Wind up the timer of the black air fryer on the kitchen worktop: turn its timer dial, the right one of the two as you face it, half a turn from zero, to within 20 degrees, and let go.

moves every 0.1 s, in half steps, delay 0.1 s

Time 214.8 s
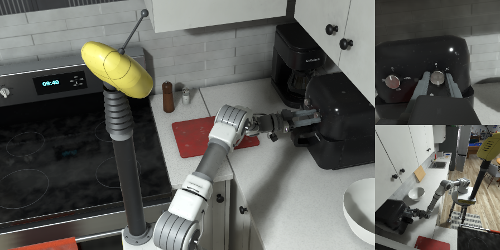C539 R615768588598500522521521404031e528714513

R500498500500502500523
hold
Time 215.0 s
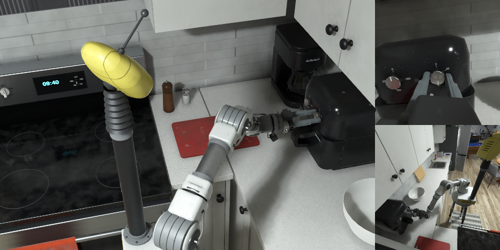C539 R615768588598500522521521405031e528714513

hold
hold
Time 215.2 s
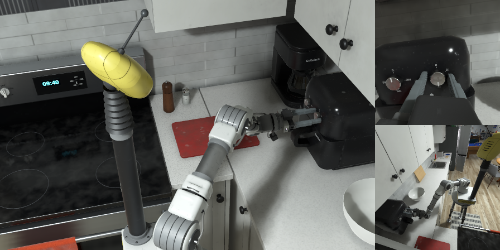C539 R615768589598500521521522405048e528714513

R496502498500500500500
R479502494
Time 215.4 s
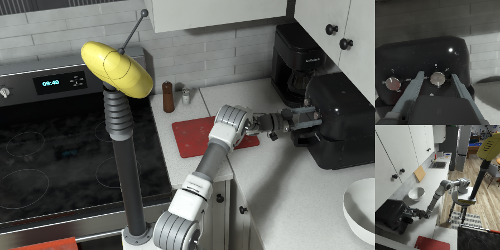C539 R615768589598500521520522405054e528714513

R459500490499500502500
R438498488497500514500
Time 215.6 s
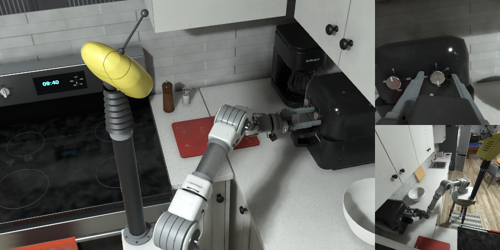C539 R613768588598500521521522405054e527713513

R429498484493500527500
R423496482492500536500
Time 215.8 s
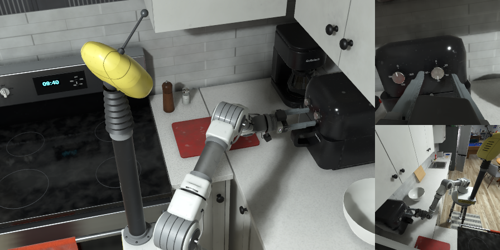C539 R605768586597507521519521404054e524705511

R427496483491500537500
R439496486490500539500
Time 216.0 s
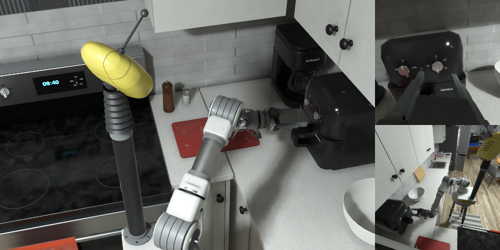C539 R599768585596517521518521404054e523701509

R451496489491502537500
R468496493493502532500
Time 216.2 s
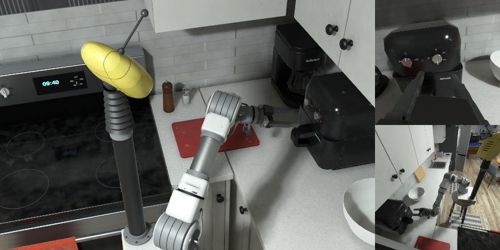C539 R592767584593531521515520403054e522695505

R477498497495500524500
R491498496497500512500
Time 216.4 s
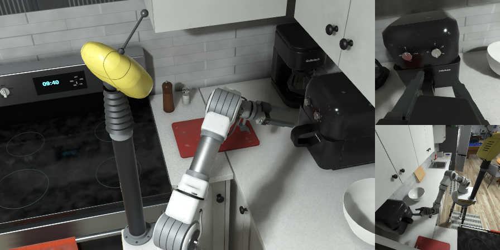C539 R588767583589542519512520403054e522691502

R496500498
hold
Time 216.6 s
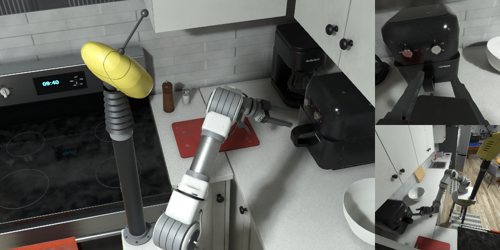C539 R587767582586547519511519402054e522690500

hold
hold
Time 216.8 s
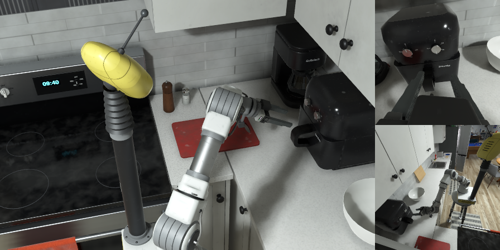C539 R587767583586547519511519402054e522690500

hold
hold
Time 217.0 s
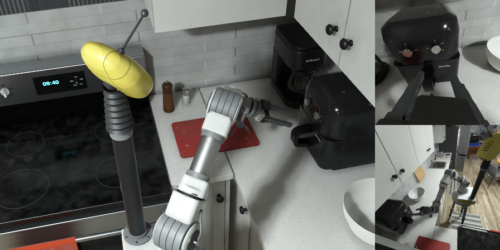C539 R587767582586547519511519402054e522690500

hold
hold
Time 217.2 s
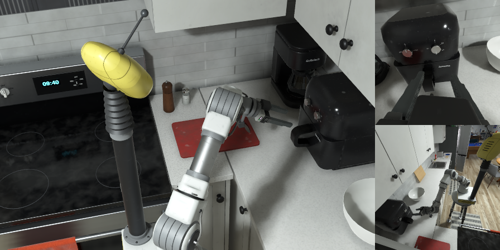C539 R587767582586547519511519402054e522690500

hold
hold
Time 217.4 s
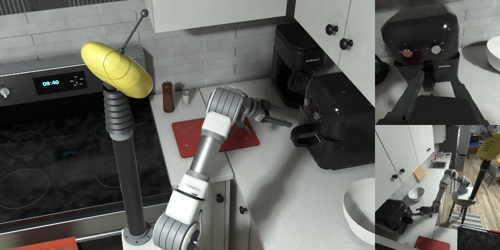C539 R587767582586547519511519402054e522690500

done
